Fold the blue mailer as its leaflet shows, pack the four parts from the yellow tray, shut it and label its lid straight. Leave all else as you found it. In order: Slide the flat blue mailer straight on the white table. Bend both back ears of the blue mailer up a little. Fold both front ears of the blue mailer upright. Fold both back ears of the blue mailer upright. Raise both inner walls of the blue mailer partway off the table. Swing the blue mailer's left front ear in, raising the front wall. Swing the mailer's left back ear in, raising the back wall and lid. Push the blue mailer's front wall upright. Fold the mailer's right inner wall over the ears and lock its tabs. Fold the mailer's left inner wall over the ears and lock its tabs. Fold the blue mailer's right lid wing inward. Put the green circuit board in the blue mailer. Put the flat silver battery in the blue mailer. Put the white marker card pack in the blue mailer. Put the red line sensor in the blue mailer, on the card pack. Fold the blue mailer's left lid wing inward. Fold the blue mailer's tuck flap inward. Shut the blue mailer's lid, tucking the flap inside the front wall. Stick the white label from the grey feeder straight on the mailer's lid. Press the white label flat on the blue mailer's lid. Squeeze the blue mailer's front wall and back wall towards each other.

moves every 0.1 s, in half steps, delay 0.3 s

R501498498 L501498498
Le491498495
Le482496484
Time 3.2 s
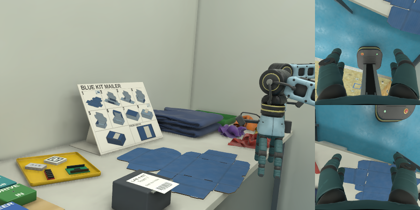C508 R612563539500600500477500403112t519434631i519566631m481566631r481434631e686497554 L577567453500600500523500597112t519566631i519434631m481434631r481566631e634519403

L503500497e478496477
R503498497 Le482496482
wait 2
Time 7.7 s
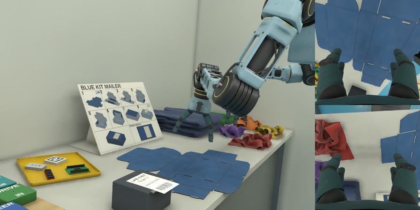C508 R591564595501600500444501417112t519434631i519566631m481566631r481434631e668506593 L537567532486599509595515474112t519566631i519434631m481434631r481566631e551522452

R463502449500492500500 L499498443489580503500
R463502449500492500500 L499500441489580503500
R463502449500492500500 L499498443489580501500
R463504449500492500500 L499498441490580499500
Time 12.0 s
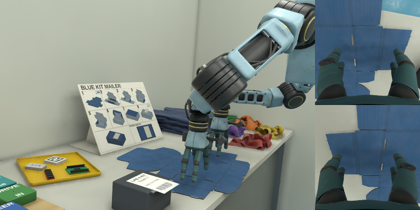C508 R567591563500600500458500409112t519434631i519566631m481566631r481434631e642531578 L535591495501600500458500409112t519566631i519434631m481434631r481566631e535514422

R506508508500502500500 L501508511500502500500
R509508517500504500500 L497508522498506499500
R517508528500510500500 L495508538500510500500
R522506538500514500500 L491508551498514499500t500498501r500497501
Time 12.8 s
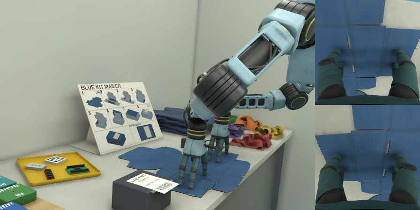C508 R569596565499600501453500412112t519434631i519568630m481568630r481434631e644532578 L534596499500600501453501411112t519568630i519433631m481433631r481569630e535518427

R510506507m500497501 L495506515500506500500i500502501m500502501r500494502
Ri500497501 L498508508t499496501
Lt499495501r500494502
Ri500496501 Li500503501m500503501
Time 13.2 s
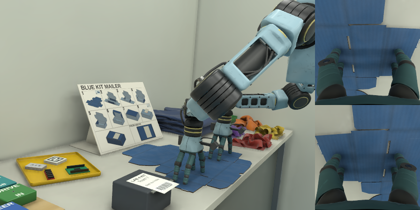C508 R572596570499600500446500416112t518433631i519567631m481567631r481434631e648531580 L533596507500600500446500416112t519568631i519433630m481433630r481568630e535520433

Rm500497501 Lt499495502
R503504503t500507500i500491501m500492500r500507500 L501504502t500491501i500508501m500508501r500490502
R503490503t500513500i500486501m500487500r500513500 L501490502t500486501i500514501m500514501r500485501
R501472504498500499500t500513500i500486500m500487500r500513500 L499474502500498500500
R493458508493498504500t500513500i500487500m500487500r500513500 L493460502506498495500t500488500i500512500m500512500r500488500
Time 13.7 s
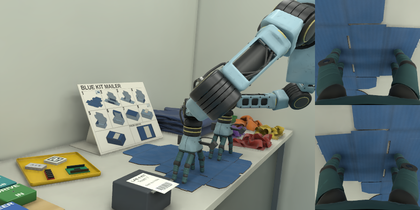C508 R573596570499600501446500416112t518434631i519567630m481567631r481434631e648531580 L532596507500600500445500416112t518566631i519433630m481433631r481567630e535521434

R487452515487498509500t500512500i500488500m500487500r500512500 L484452504513498491500t500489500i500511500m500511500r500489500
R483454520482500511500t500513500i500488500m500487500r500512500 L477454506518500489500t500489500i500511500m500511500r500489500
R481458521479500513500t500513500i500488500m500487500r500512500 L472458508521500487500t500489500i500511500m500511500r500489500
R480466523479500513500t500512500i500488500m500488500r500512500 L472466508521500487500t500489500i500511500m500511500r500489500
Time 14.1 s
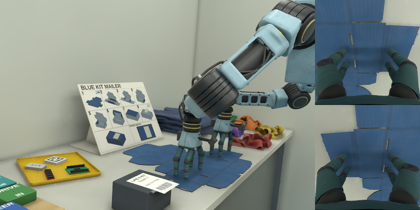C508 R572591571498600498446498416085t518450631i519551631m481551631r481449631e649531581 L531591508501600502446502416086t518550631i519448631m481448631r481551631e534520433

R483474522479500514500t500512500i500488500m500488500r500512500 L472474508521500487500t500488500i500511500m500511500r500489500
R485482523479500514500t500505500i500489500m500494500r500511500 L475482507521500487500t500494500i500512500m500511500r500489500
R485486521479500514500t500504500i500495500m500495500r500505500 L474488504521500487500t500495500i500510500m500510500r500495500
R485492521481500513500t500501500i500499500m500499500r500501500 L475492505521500487500t500497500i500505500m500505500r500495500
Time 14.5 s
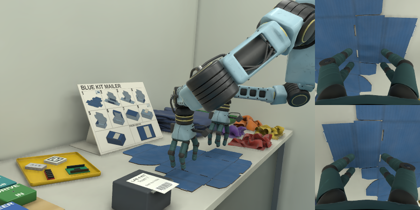C508 R568585575491599487447484417055t518466631i519537631m481536631r481463631e650529584 L527585510508599513447516417059t518536631i519460631m481460631r481539631e532515428

R483494520481500513500t500512497i500484496m500482496r500516496 L475494507521500487500t500494498i500508498m500508498r500491498
R483498520481500513500t500501500i500498500m500497500r500502500 L475496507521500487500t500483495i500524492m500524492r500474492
R483498520479500513500t500507498i500487497m500488497r500513497 L475498507521500487500t501500500i500501500m500501500r500499500
R485502521479500513500t500495501i500506501m500505501r500495501 L475502505521500487500t500505502
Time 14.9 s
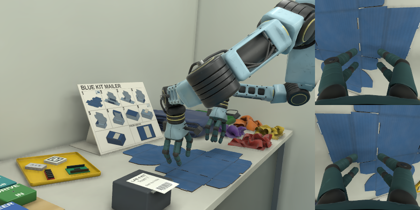C508 R565582578483595475449470420042t518471631i519530631m481531631r481470631e651528585 L522583511516596525448529420042t518529631i519470631m481470631r481530632e532512425

R486502519479500514500t500496501m500505501r500495501 L475502505521500487500i500489503m500489503
R485504521481500515500 L477504506521500487500
R486504519481500513500 L477504508521498487500
R485504521481500513500 L477506508521500487500
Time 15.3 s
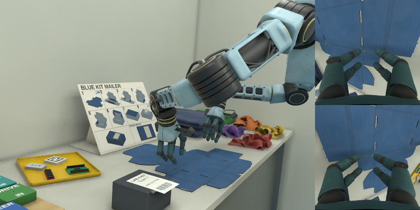C508 R562582581477590463452457424032t518475630i519523630m481523630r481477630e650528585 L518582512523590536451543424034t519526631i519476630m481476630r481524631e532512424

R485504521479502513500 L477504508521500487500
R485504521479502513500 L477504506521500487500
R484504518481500513500 L477504506521500487500
R486504519481500513500 L477504506521500487500
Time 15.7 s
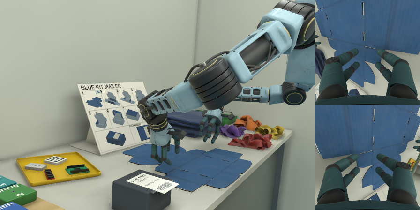C508 R559583585470583453456444430040t518472631i519528631m481528631r481473631e648528585 L514583514530583546455555430039t518528631i519473631m481472631r481527631e533513424

R487504517481500513500 L477504506520498489500
R492504512 L484502504514498494500
R496500505494500506500
R499500502 L500500500
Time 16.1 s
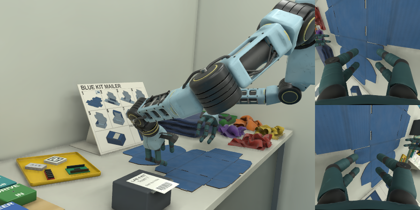C508 R556584588464574443460433437040t518472631i519528631m481528631r481472631e643527585 L510584515537574556460567438039t518528631i519473631m481472631r481527631e534516427

L502500501500500500500
hold
L502498501
R502502499 L502502499
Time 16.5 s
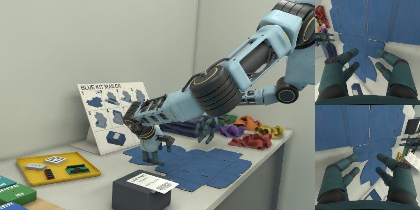C508 R555584589461570440463429440040t518472631i519528631m481528631r481472631e640526584 L508584516538571560462571441039t518528631i519473631m481472631r481527631e534518428

R499522491 L506522495
R494544486 L506544494500498500500
R494548486 L506548495
R498538493 L503538497
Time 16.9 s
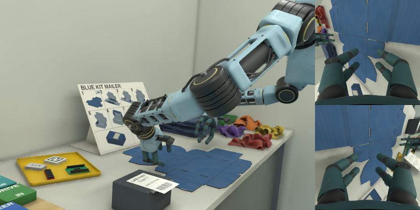C508 R555584589461570440463429440040t518472631i519528631m481528631r481472631e640526584 L508584516538571560462571440039t518528631i519473631m481472631r481527631e534518429

L502520499
hold
Lt500503500r500503500
R501502498501498498500
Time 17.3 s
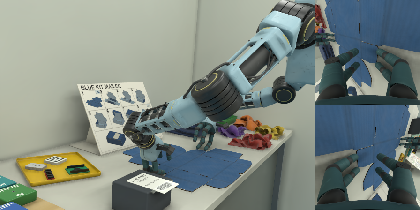C508 R553592587461570440463429441040t518473631i519528631m481528631r481473631e636526582 L508592515538570560463571440038t518526631i519473631m481472631r481526631e536521431

Rt500497501r500498501 Lt500504501r500504501
Rr500497501 Lt500505501r500505501
R502502499500500500500 Lt500506501r500506501
R502502499t500496501
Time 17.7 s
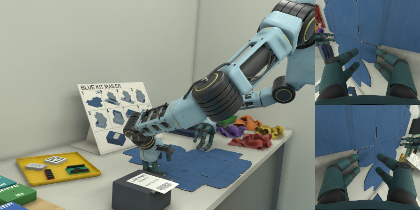C508 R554592587462570440463429440038t518474631i519528631m481528631r481474631e635526582 L508592515537571560462571440036t518525630i519473631m481472631r481525630e536521432

R501500498r500496501 L504500501t501506501r500506501
R499496496t500495501 L505498504t501507501r500507501
R495496488 L510498509
R493498483r500496500 L512500514t500506501r500506501
R493500483 L512502514
R497498491 L510502509
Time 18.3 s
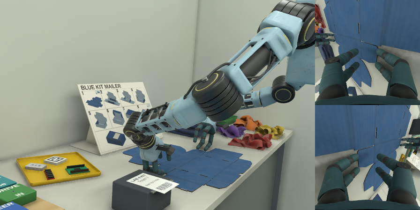C508 R553592587462571440463429440039t519473631i519528631m481528631r481473631e635526582 L508591515537571560462571440038t519527631i519473631m481472631r481527631e536521432

R498494493 L506496506
R499488496 L507490504t500502501r500502501
R500480494r500501500 L506482506
R500474494t500502499r500503500 L506476506t500499500r500499501
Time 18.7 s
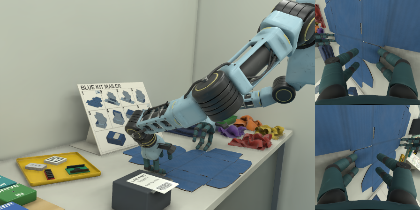C508 R552591585462571441463430440043t518470631i519528631m481528631r481469631e635526582 L509591517537571560462570440042t519530631i519473631m481472631r481530631e536521432

R500470492t500503499 L506470506t500497500r500497500
R499470489t500504499r500505500 L508470507
R497472489t500505499 L510470509t500494499r500494499
R494474486r500506499 L511472512r500494499
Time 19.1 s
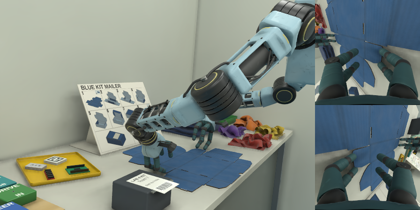C508 R552589585463571440462430440045t519468632i519528631m481528631r481468631e637527582 L510589517537571559462570440045t519534632i519473631m481472631r481534632e536520431

R493476483t500505499 L512474516t499493499r500493499
R491476481t500501500r500507499 L515476519r500493499
R490478478t500499501r500508500 L516478522t499494499e493494504
R490480478r500508500 L518480524r500495500
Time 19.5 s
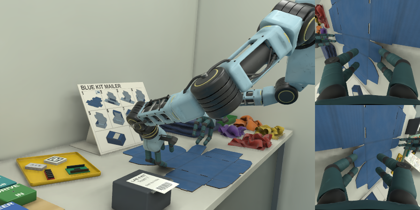C508 R551584584462571441462430439040t519472631i519528631m481528631r481468631e639527583 L510584518537571559462570439043t519532631i519473631m481472631r481532632e535519429

R489482476 L517482526t500497500
R487484473 L519484527
R485486473 L519488527t500501501r500500501
R487486475r500498500 L517486526t500503500r500502500
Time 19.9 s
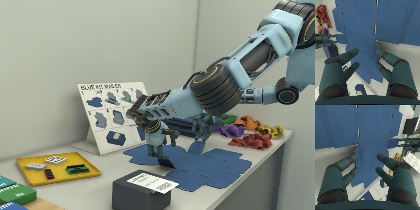C508 R550579581462571441462430439039t519473631i519528631m481528631r481472631e639527582 L512579521537572559462570439037t518526630i519473631m481472631r481526630e534517428

R487486473r500496500 L518486524t500503500r500503500
R489490474 L520488525
R487492473 L520492525r500502500
R487496475 L519496527
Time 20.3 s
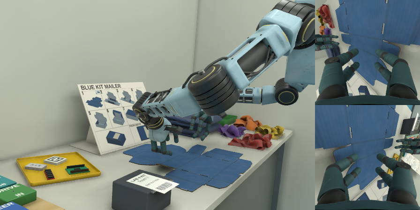C508 R547577577462571440463429440040t519472631i519528631m481528631r481476631e638528581 L515577525538571560462570440037t518526631i519473631m481472631r481525631e533517430

R485498473r500499500 L517498526
R485502473 L518502524
R487514473 L518514524
R487528475 L520526525
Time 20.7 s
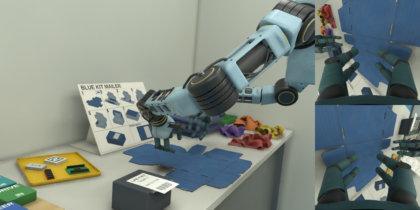C508 R545576573462571440463429440040t519472631i519528631m481528631r481473631e637528580 L518576530538571560463571440039t518528631i519473631m481472631r481528631e533518432

R483534468 L522534532
R478536462 L526534537
R477538459 L528540540
R479540464 L525540535
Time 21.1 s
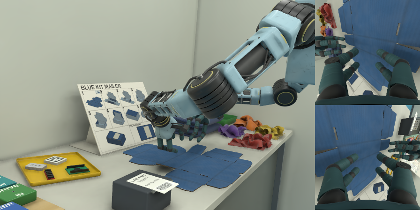C508 R542578568462571440463429440040t519472631i519528631m481528631r481472631e635529578 L520578534538571560463571440039t518528631i519473631m481472631r481528631e534520435

R489530476 L518530522
hold
R501504496 L504504501
hold
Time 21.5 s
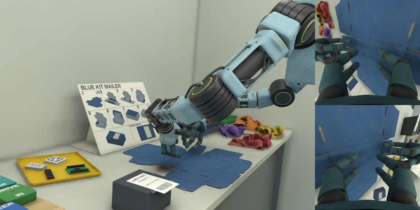C508 R538585562462570440463429440040t519472631i519528631m481528631r481472631e630529574 L524585541538570560463571440039t518528631i519473631m481472631r481528631e536524441

hold
L502498501
hold
hold
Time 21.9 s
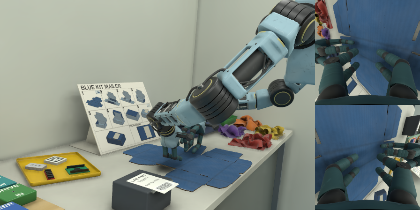C508 R537587560462571440463429440040t519472631i519528631m481528631r481472631e629529573 L525587542538571560463571440039t518528631i519473631m481472631r481528631e537525443

L504496501
hold
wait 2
R515462519 L488464478
R531430543 L474430454
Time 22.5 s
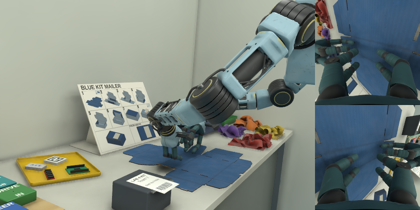C508 R537587560462571440463429440040t519472631i519528631m481528631r481472631e629529573 L525587542538571560463571440039t518528631i519473631m481472631r481528631e537525443

R547416571 L457416428
R562430579 L458428412
R584458567 L479458397
R605482540 L512482391e506450406
R622502506 L550502392e516444400
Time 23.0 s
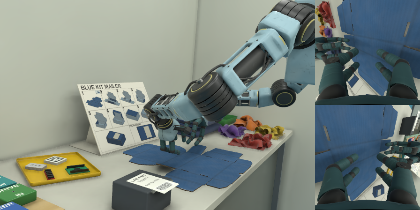C508 R540578566462571441463429440040t519472631i519528631m481528631r481472631e634529577 L521578536537571560462571440039t518528631i519473631m481472631r481528631e534521436

R627510480 L576508396
R630514464e629506495 L589512400
R629516462 L592514403
R627520459 L592520405
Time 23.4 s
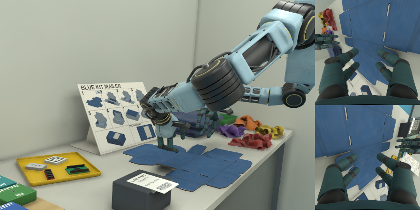C508 R556573575462571441463430440040t519472631i519528631m481528631r481472631e650530582 L521573519537571560462570440039t518528631i519473631m481472631r481528631e535512420

R625526461 L591526406
R619542459 L589540412
R608554462 L580552422
R573544472 L556542446
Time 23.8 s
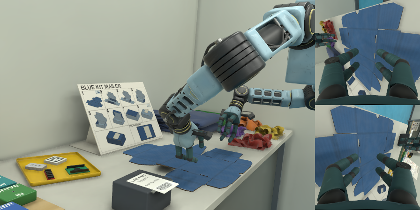C508 R577576569462571441463430440040t519472631i519528631m481528631r481472631e672531580 L536576502537571560462570440039t518528631i519473631m481472631r481528631e538499406

R538524486
L509506490
R502502501
hold
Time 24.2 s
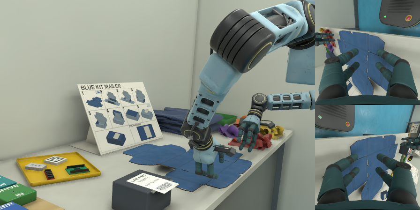C508 R596584562462571440463429440040t519472631i519528631m481528631r481472631e688527576 L549583489537571560462571440039t518528631i519473631m481472631r481528631e539491401

hold
hold
L502500499
hold
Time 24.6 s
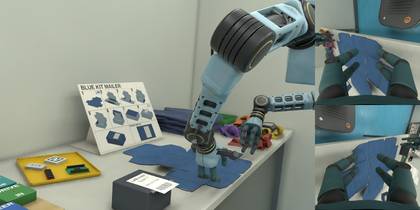C508 R597585562462571440463429440040t519472631i519528631m481528631r481472631e689526576 L550584487538571560462571440039t518528631i519473631m481472631r481528631e539491401

hold
R499520496 L505522506
R497540491 L509540511
R497544491 L509544511
R497532491 L510532509
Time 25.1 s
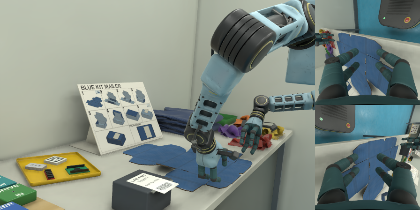C508 R597585562462571440463429440040t519472631i519528631m481528631r481472631e689526576 L550584487538571560462571440039t518528631i519473631m481472631r481528631e539491401

R495516490 L509516511
R492506485 L512506514
R494502486 L509500513
R495500488 L508498509
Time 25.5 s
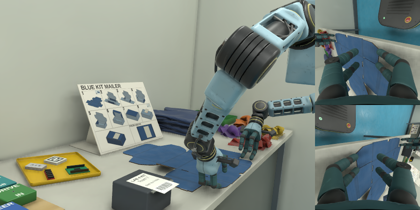C508 R596591561462570440463429440040t519472631i519528631m481528631r481472631e687529574 L551590489538570560462571440039t518528631i519473631m481472631r481528631e542499402

R499494491 L506494506
R498488493 L505486506
R498480493t500502500 L505480506t501498500
R498474493r500503500 L506474506t501497500r500496500
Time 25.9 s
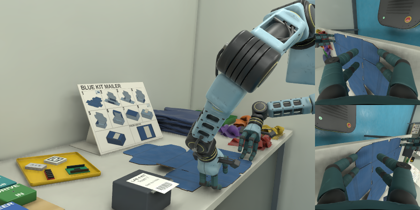C508 R595591559462571441463430439042t519471631i519528631m481528631r481471631e686529574 L552591490537571559462570440041t518529631i519473631m481472631r481530631e543500402

R497472489t500504499r500504500 L508472507t501496500
R495472488t500505499r500505500 L510472509r500495500
R494472486 L511472512t500495500
R493474483t500506499 L512472514t500494500r500494500
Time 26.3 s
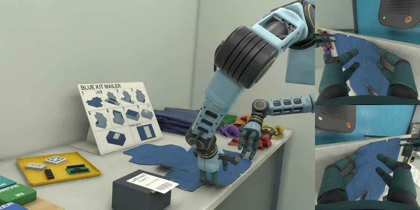C508 R595589559463571441462430439043t518469631i519528631m481528631r481469631e687529575 L552588491537571559462570440042t519531631i519473631m481472631r481531631e541498402

R491476481r500506500 L512474516
R492478479 L513476519r500494500
R489480476t500505500 L516480522t500495499
R487480475 L518480524
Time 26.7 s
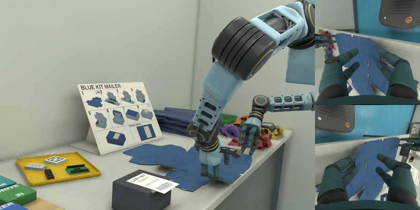C508 R594584558463572441462430439042t518470631i519528631m481528631r481470631e688528575 L553584492537572559462570439041t519530631i519473631m481472631r481530631e540494402

R487482473 L517482526t500498500r500498500
R485484473t500500501r500500501 L519484527t500501500
R486486471t500498501r500498501 L518486529r500502500
R485490473t500496501r500496501 L518488529t499504501r500503501
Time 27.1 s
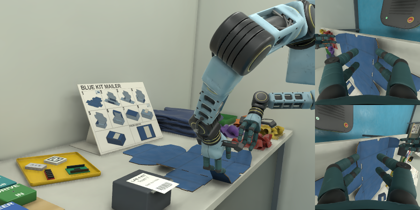C508 R592580555462572441462430439037t518476630i519528631m481528631r481476631e687528576 L555579494537572559462570439036t519524631i519473631m481472631r481524631e539493402

R486492471t500495501r500495501 L519490527t499505501r500504501
R486494471t500494501r500494501 L519492527t499506501r500505501
R484496470 L519496527t500506501r500506501
R484498470t501494501r500494501 L518498529t500506501r500506501
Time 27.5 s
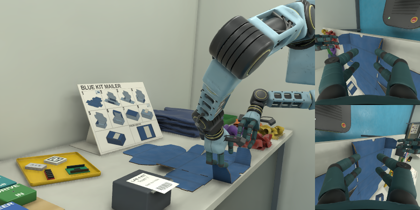C508 R590577551462571441463430439035t518477631i519528631m481528631r481477631e686529575 L557577499537571559462570440035t519523630i519473631m481472631r481523630e539495403

R484502470t501493501r500493501 L518502529t500506501r500506501
R485506473 L518506529t500506501r500506501
R487520473r500494500 L517518526t500506501r500507501
R485532473t500493500r500493500 L518532524t500507501
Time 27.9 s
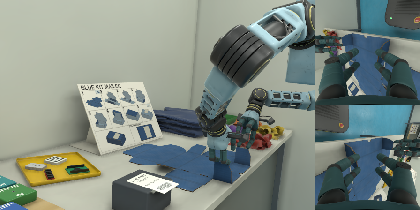C508 R587575547462571440463429440037t518475631i519528631m481528631r481475631e684530574 L560575503537571560462570440037t518525631i519473631m481472631r481525631e540499404

R483542468t500492501 L520540531r500508501e518554524
R478544462r500490502 L524544537t500510502
R476546461t500492502 L525544541t500507501r500510501
R478542464r500501500 L524542537t500498500r500505501
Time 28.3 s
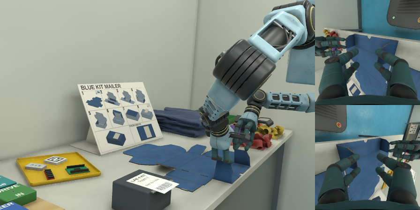C508 R584577542462570440463429440036t519477630i519528631m481528631r481476630e681533572 L563577508538571560462571440035t518523630i519473631m481472631r481523630e542506406

R489532476t500501500 L518532522r500498500
R496516486r500504499 Lt500496500r500496500
Rt500503500 Lt500498499r500495499
Rt500503499 Lr500496499
